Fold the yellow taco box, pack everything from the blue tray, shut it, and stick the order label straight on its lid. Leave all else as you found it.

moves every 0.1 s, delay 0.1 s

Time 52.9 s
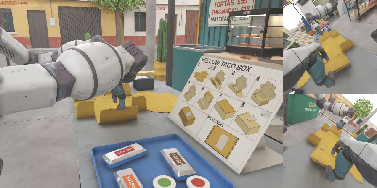C516 R475574460497599510467489594031t522524637i524596641m509554593e419528346 L441572563504599490467511594030t523476637i523404640m508446593e328551594

R502504500t500502502 L501505500t500498502
R505504491t500502502 L497504510t499499502
R508505480t500502501 L493506521
R509511477 L492512524t499499501
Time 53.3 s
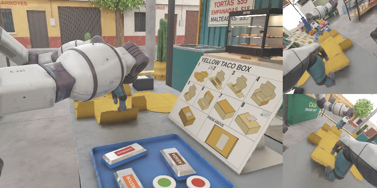C516 R477575457496599511467489594032t522523640i524596641m509554593e418528345 L440573566504599489467511594031t523476639i523404640m508446593e327551595

R507518479t500500499 L492518520t499500500
R505525484t501498499 L494524515t501502500
R505527489t501497500 L496527511t501503499
R503527495t501497500e497505501 L498526506t501503499
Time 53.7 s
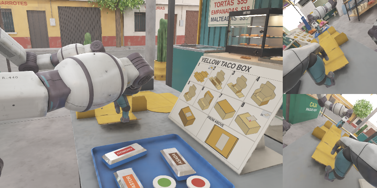C516 R479583449496599512467488593032t523523639i524596641m509554593e415529342 L438582574504599488468512594032t522477640i523404640m508446593e323551596

R501522499 L500522501
R498512504 L501513496
R496504507 L502504492
R496500509 L503500491
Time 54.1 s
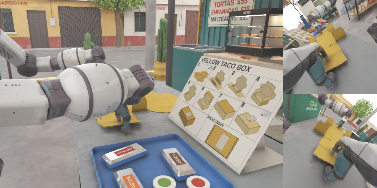C516 R480591449496599511467488593034t523521639i524596641m509554593e414532343 L438589574504599488467512594034t523479639i523404640m508446593e322553594

R497498509 L503498491
R497489509 L503488491
R497479509 L504479490
R495476513 L505476486
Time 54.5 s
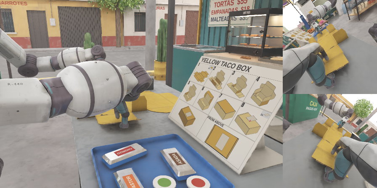C516 R478587453496599511467488594034t523521639i524596641m509554593e415532345 L439586570504599489467512594034t523479639i523404640m508446593e323553593

R493479519 L506478481
R492482523 L508481478
R491482524501500500500 L509483477499500500500t501500500
R491482523502500501500 L509483476497500499500
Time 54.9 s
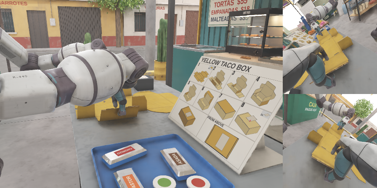C516 R475578462496599511467488594035t523520639i524596641m509554593e418531347 L442577562504599489467512594034t523480639i523404640m508446593e327552593

R492481522503500501500t500501499e507499508 L508481477497500499500
R493480520504500501500t500502499e506498507 L507479480497500499500
R493478519504500501500i501498497 L507477482496500499500i501502497
R493478519505500502500t500503500i500498500 L507478481495500498500t500497499i501503499
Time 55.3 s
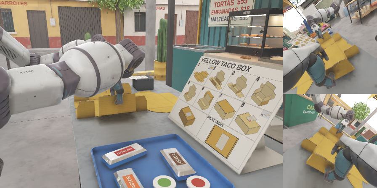C516 R472569471495599516467484593035t524520639i524596640m509554593e421530350 L445568552505599485468516593035t524480639i523404640m508446593e332553591

R492480520506500503500t500506499i500495500m500500497 L507480480494500498500t500493499i501506500m500500497
R492483522506500503500t500509498i500493500m500499496 L508483478494500498500t500490498i501508500m500501496
R492487524506500502500t501511498i501491498 L508487476493500497500t500490498i500508499
R491491526508500502500t501512497i501490497m500500496 L509492474492500497500t500491498i500506498m500500496
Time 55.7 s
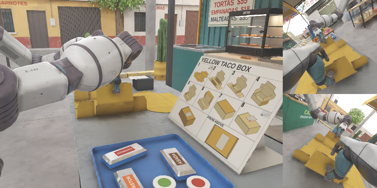C516 R468561481492597523468475591025t523526637i524589639m509554590e422532354 L449559542508597476468525591024t524474638i525412639m509446590e337554588

R491495524508500503500t501505499i501497499m500500496 L509495476492500498500t500498500i500501500m500500496
R494498515505500502500t502495497i500505497m500501505 L505498484495500498500t502504496i500495497m500499505
R500500502501500500500t501493497i500506498 L501500498499500499500t501506496i500495497
R506501483496500498500t500489498i499507498e502489489 L494500517504500501500t501509496i500493498
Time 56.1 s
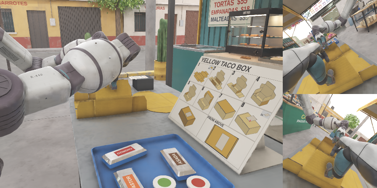C516 R465559489489594531469467589020t525530635i525587636m509554590e422536359 L452557534511594468469534589022t524472635i525412636m509446590e339557583

R511501466491500497500t500496498i500501500 L488501534509500503500t500503497i500499499
R514502459490500496500t499494498i499503499 L485503541511500504500t500505500i500497501
R514504459490500497500t498495503i499505505 L486504541510500504500t498505505i498496505
R508499461491500497500t498496504 L492499539509500504500t498505506
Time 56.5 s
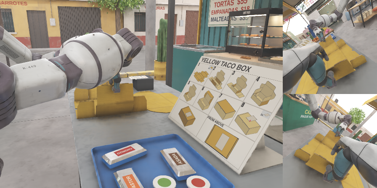C516 R470560474494598520467479592031t525522632i525591635m509555593e422530352 L446558549507598480468521592031t525478632i525408636m509446593e336552589

R499491466491500497500t500501502i500501500 L500491534508500503500t499499502i499499501
R481486481493500498500t499500506i499502503 L516485517507500502500t499500506i499497504
R465483497495500499500t499501504i499501502e496486484 L531483501505500502500t499499504i500499501
R458483504496500499500t497497509i499503507 L538481494504500502500t499503508i499496507
